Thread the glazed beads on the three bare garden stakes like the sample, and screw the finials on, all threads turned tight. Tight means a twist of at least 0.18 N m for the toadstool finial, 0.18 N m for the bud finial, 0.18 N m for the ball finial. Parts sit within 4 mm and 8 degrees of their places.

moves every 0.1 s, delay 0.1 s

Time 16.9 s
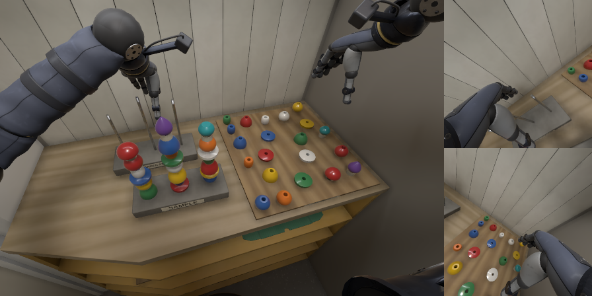C548 R564566354500600500475500597096t515488623i521606624m504606625r487607622l472604602e624522269 L456581360500600500525500403096t515512623i521394624m504394625r487393622l472396602e403563289

hold
L500499501501500499500
L499498502503501498500
L499496504507502497500
L498494507510502495500
L497493509512503493500
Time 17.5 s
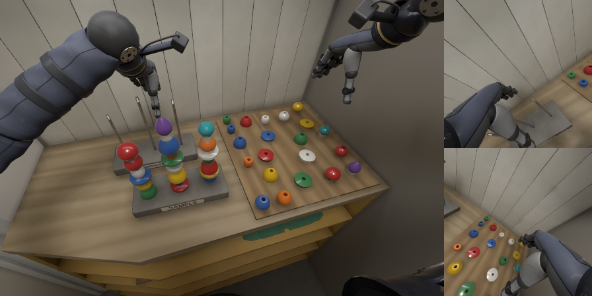C548 R564566354500600500475500597096t515488623i521606624m504606625r487607622l472604602e623522269 L456579362505599509523508403096t515512623i521394624m504394625r487393622l472396602e401565287

L498492510514503492500
L498492510515503492500
L498492509516503492500
L498491508516503491500
L498492507515504491500
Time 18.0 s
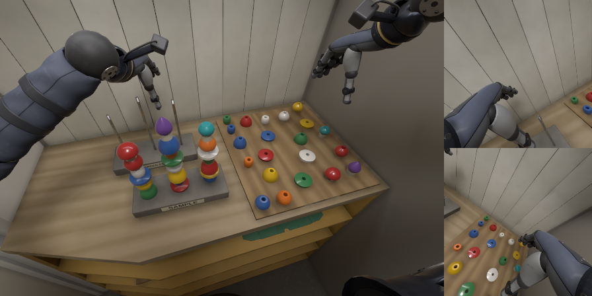C548 R564566354500600500475500597096t515488623i521606624m504606625r487607622l472604602e624522269 L456575368522591536520532407096t515512623i521394624m504394625r487393622l472396602e394573281

L498492507515503492500
L498492506516503492500
L498492504516503492500
L498492503516503491500
L497492501516502491500e495519486
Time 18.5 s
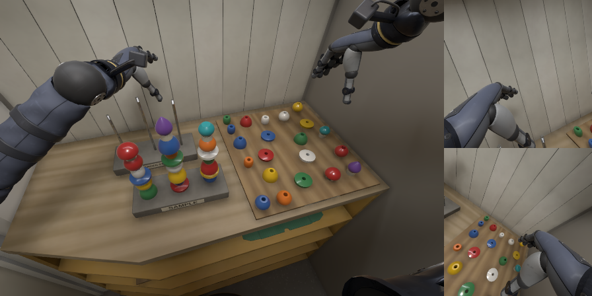C548 R564566354500600500475500597096t515488623i521606624m504606625r487607622l472604602e624522269 L456570372536574557521553418096t515512623i521394624m504394625r487393622l472396602e390582275

L497493499515502492500e497520486
L497492497515502492500e500524485
L496493495516502492500
L495493491516502492500
L493494487516502491500
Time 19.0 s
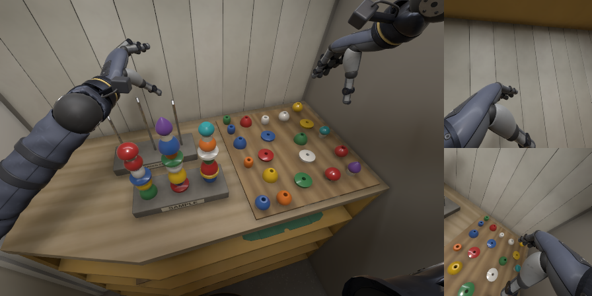C548 R564566354500600500475500597096t515488623i521606624m504606625r487607622l472604602e624522269 L454565371548548573528571436096t515512623i521394624m504394625r487393622l472396602e389594267

L489494481516501491500
L485495474515500491500
L481497466514499492500
L477499460513499493500
L474500457510498494500
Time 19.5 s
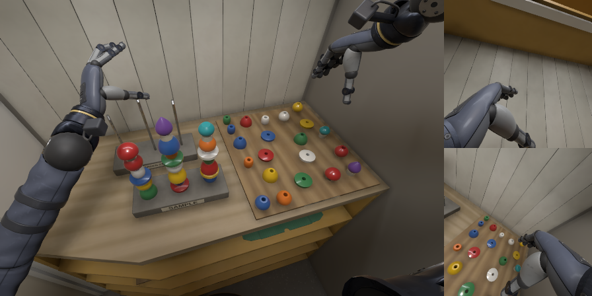C548 R564566354500600500475500597096t515488623i521606624m504606625r487607622l472604602e624522269 L446561357554517583539581457096t515512623i521394624m504394625r487393622l472396602e395614251

L473502457507498496500
L474503460505498497500
L475503464503498497500
L479503469502498498500
L483503476501498499500
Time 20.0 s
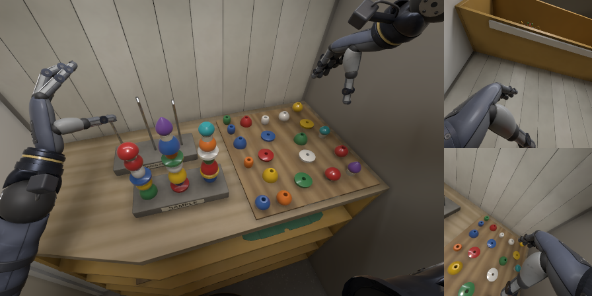C548 R564566354500600500475500597096t515488623i521606624m504606625r487607622l472604602e624522269 L432561335551505586546583468096t515512623i521394624m504394625r487393622l472396602e397624226

L488502484
L493502490500499499500
L496501495
hold
hold
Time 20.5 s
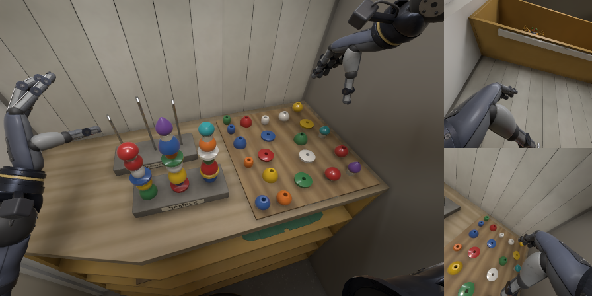C548 R564566354500600500475500597096t515488623i521606624m504606625r487607622l472604602e624522269 L427562328549503587548582470096t515512623i521394624m504394625r487393622l472396602e397625215

hold
B499500505
B498500518
L499500499 B497500536
R498499500 B495500551
R497499500 B494500561
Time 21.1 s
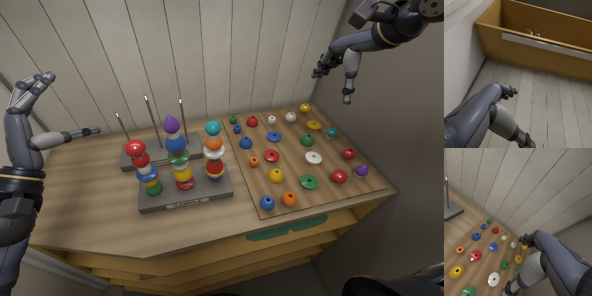C548 R564566354500600500475500597096t515488623i521606624m504606625r487607622l472604602e623522269 L426562328549503587548582470096t515512623i521394624m504394625r487393622l472396602e397625215

L498500499 B493500565
R499500499 B494500563
B494500556
L501500500 B495500544
R501500500 B497500529
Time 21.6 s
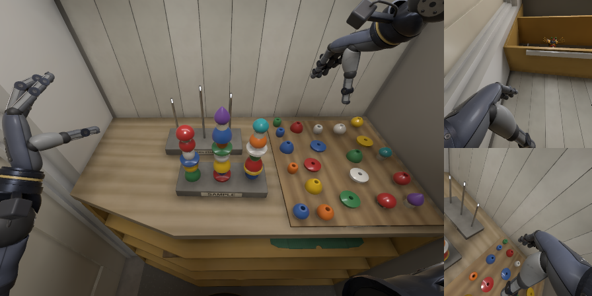C548 R564566354500600500475500597096t515488623i521606624m504606625r487607622l472604602e623521269 L426562328549503587548582470096t515512623i521394624m504394625r487393622l472396602e397625215

R502500500 L502499500 B499500512
R503500500
L502500501
hold
R499500500
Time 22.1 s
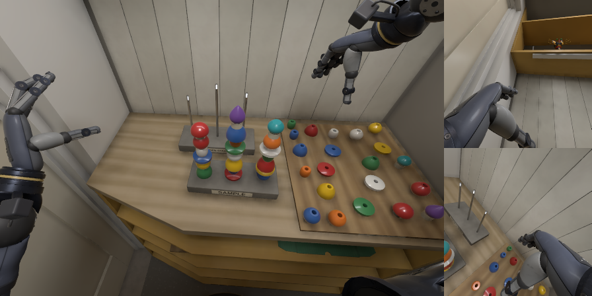C548 R564566353500600500475500597096t515488623i521606624m504606625r487607622l472604602e623522269 L427562328549503587548582470096t515512623i521394624m504394625r487393622l472396602e397625215

L499500500
hold
hold
hold
hold
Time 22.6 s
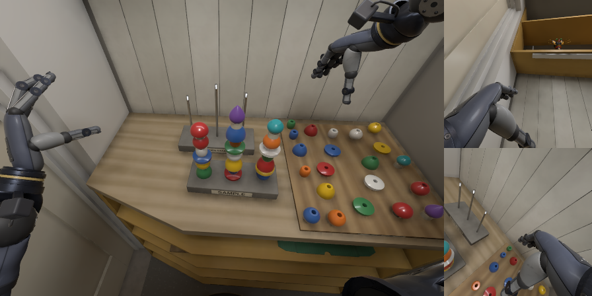C548 R564566354500600500475500597096t515488623i521606624m504606625r487607622l472604602e624522269 L427562328549503587548582470096t515512623i521394624m504394625r487393622l472396602e397625215

hold
Ri499500500m500493500r500499500
Ri497500500m500467494r500480501l501492504
Ri495500500m501445473r501448487l503463506
Ri495500500m502450457r502438457l507439486
Rm502473461r502459447l506447460
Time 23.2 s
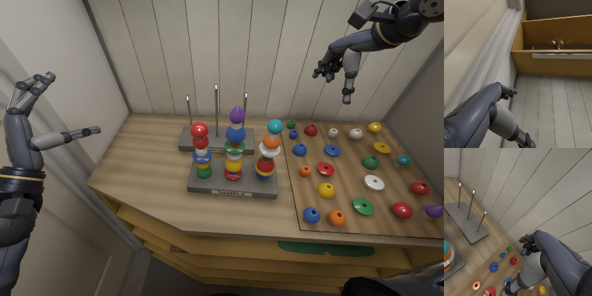C548 R564566354500600500475500597079t515488623i517605624m504559609r488567616l474579609e623522269 L427562328549503587548582470096t515512623i521394624m504394625r487393622l472396602e397625215

Rl504474456
Rm500498493r501499488l500496474
Rm500499495r500500498l500500492
Rr500500498l501500498
Rr500501497l500501497
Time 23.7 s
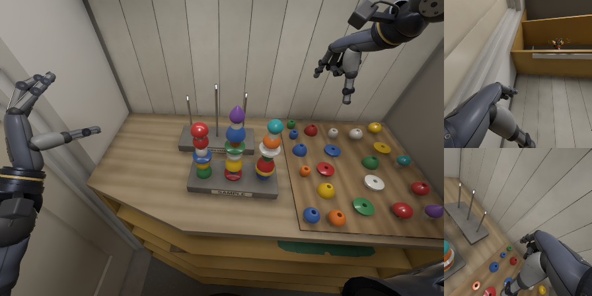C548 R564566354500600500475500597072t515488623i515605624m506543576r490540570l478538564e624522269 L427562328549503587548582470096t515512623i521394624m504394625r487393622l472396602e397625215

Rm500500499r500500498l500501497
Rr500500498
Rl501500499
hold
R501501500500501500500
R505503501500503501500
R511508503499508501500e505512502
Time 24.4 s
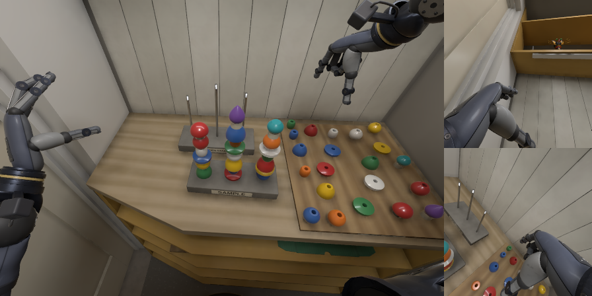C548 R565566354500600500477500597072t515488623i515605624m506543575r490540566l479539560e624522269 L427562328549503587548582470096t515512623i521394624m504394625r487393622l472396602e397625215

R518513506498514502500e507520505
R526519508498520503500e510527503
R532524508498525504500e511533502
R537528508499530505500e511539501
R542531508501535505500e510544500
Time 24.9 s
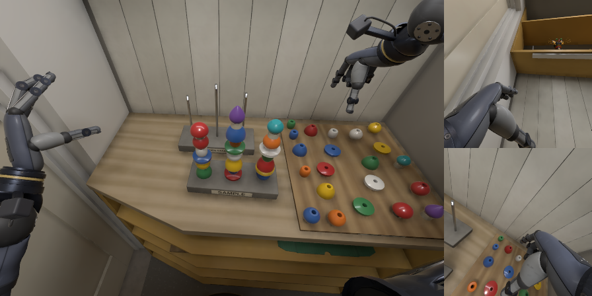C548 R580578358492600499519503598072t515488623i515605624m506543575r490540566l479539560e629539270 L427562328549503587548582470096t515512623i521394624m504394625r487393622l472396602e397625215

R546534507502539505500e508548499
R548536504504542505500
R549536499506544505500
R547535494507544504500
R544534489508542503500
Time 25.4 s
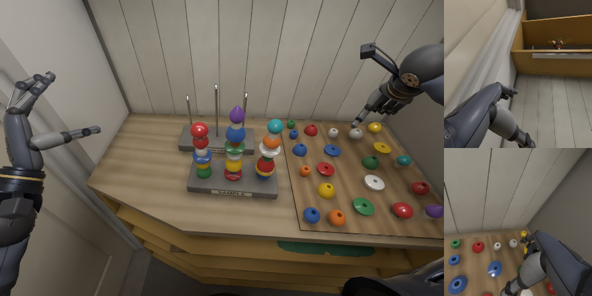C548 R603595360486598515578502562072t515488623i515605624m506543575r490540566l479539560e632561269 L427562328549503587548582470096t515512623i521394624m504394625r487393622l472396602e397625215

R540532486508539502500
R534527484508535501500e494536490
R527522484507530500500e493530493
R520517486506523499500e494522494
R513511490504516499500
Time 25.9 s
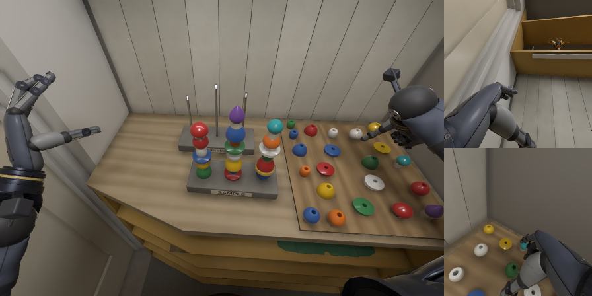C548 R623610353499594535600501501072t515488623i515605624m506543575r490540566l479539560e629582264 L427562328549503587548582470096t515512623i521394624m504394625r487393622l472396602e397625215

R506505494502508499500
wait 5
R500500500
hold
hold
hold
hold
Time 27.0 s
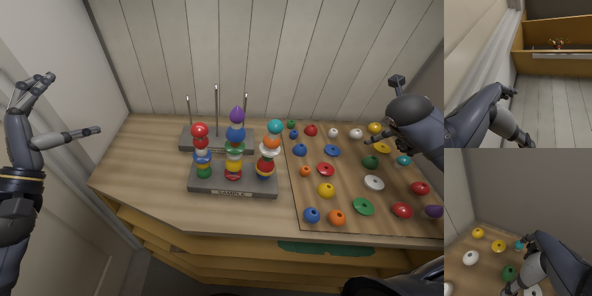C548 R625612351503593537600500491072t515488623i515605624m506543575r490540566l479539560e628586262 L427562328549503587548582470096t515512623i521394624m504394625r487393622l472396602e397625215

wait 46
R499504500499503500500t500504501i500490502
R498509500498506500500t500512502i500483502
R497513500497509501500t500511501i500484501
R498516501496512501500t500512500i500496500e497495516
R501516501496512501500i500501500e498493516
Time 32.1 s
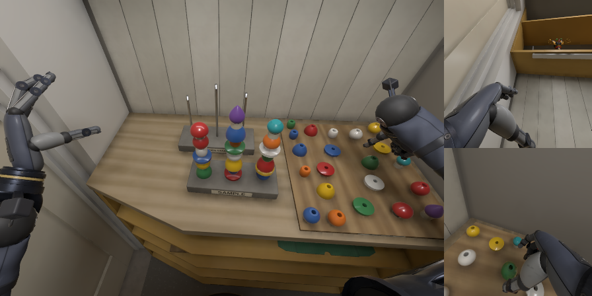C548 R624617350506594533598500480052t515499625i515589626m506543575r490540566l479539560e627586266 L427562328549503587548582470096t515512623i521394624m504394625r487393622l472396602e397625215

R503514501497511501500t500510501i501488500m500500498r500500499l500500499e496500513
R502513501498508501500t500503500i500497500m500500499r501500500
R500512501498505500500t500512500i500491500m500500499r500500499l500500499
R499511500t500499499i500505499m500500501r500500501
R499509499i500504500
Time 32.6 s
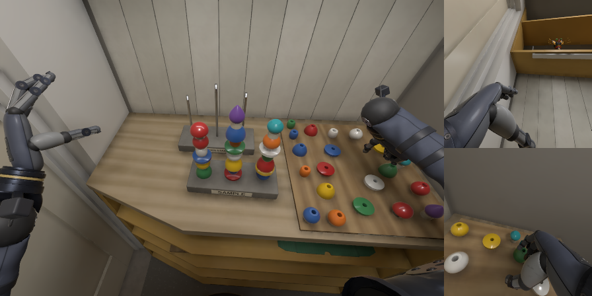C548 R625625351510596527594500465035t515512625i515582626m506543574r490540566l479539559e624587272 L427562328549503587548582470096t515512623i521394624m504394625r487393622l472396602e397625215

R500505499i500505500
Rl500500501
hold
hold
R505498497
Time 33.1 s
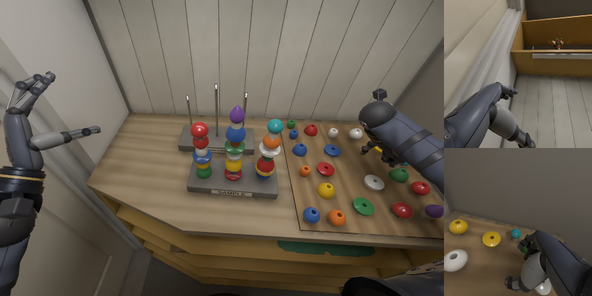C548 R625626351510596527594500465043t515507624i515587626m506543574r490540567l479539560e624588272 L427562328549503587548582470096t515512623i521394624m504394625r487393622l472396602e397625215

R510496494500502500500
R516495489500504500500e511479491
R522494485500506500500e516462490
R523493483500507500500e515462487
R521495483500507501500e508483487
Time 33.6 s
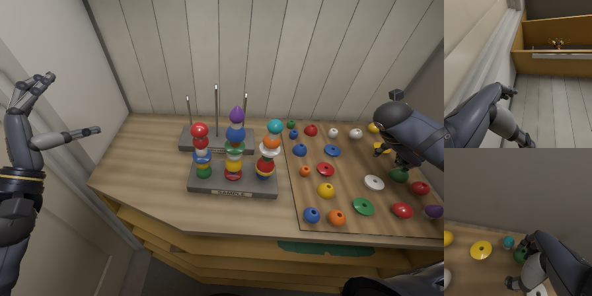C548 R634624345513596527591500459043t515507624i515587626m506543574r490540567l479539560e629579268 L427562328549503587548582470096t515512623i521394624m504394625r487393622l472396602e397625215

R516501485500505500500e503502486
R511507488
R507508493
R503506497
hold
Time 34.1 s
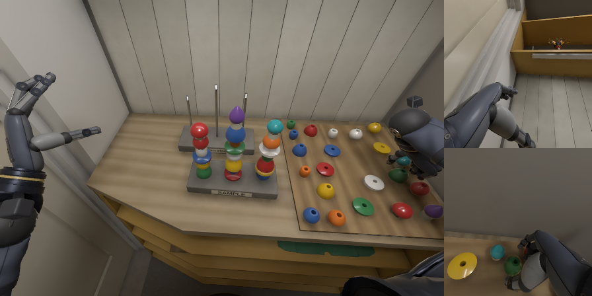C548 R640626339514596526589500453043t515507624i515587626m506543574r490540567l479539560e631577261 L427563328549503587548582470096t515512623i521394624m504394625r487393622l472396602e397625215

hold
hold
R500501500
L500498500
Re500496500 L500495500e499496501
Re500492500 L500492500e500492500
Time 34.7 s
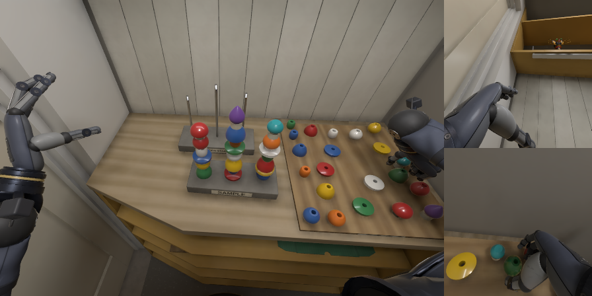C548 R640627339514596526589500453043t515507624i515587626m506543574r490540567l479539560e631578261 L427562328549503587548582470096t515512623i521394624m504394625r487393622l472396602e397625215

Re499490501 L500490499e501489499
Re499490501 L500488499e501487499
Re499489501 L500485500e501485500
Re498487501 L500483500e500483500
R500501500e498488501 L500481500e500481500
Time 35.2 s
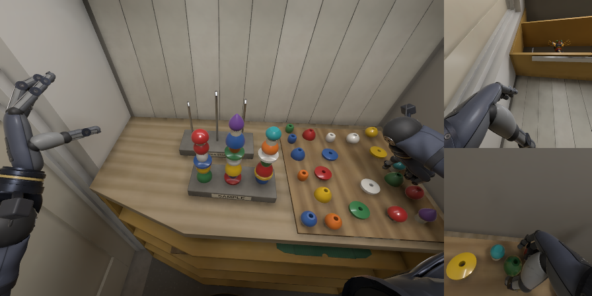C548 R640633339514596526588500453043t515507624i515587626m506543574r490540567l479539560e631579261 L427562328549503587548582470096t515512623i521394624m504394625r487393622l472396602e397625215

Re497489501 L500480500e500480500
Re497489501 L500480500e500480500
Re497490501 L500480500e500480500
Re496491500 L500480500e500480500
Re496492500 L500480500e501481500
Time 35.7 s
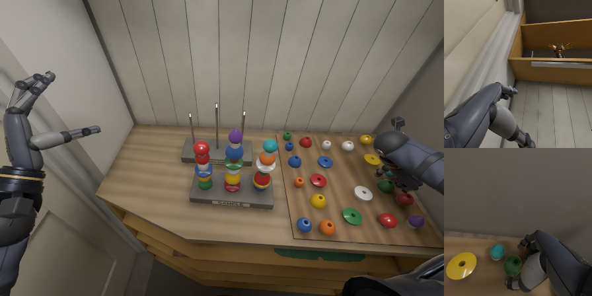C548 R640644339514596526589500453043t515507624i515587626m506543574r490540567l479539560e629583262 L427562328549503587548582470096t515512623i521394624m504394625r487393622l472396602e397625215

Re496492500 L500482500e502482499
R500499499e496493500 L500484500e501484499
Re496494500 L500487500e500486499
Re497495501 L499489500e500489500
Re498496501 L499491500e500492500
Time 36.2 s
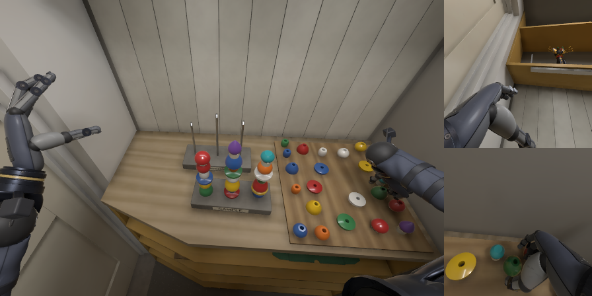C548 R640654339514596526589500453043t515507624i515587626m506543574r490540567l479539560e627589262 L427562328549503587548582470096t515512623i521394624m504394625r487393622l472396602e397625215

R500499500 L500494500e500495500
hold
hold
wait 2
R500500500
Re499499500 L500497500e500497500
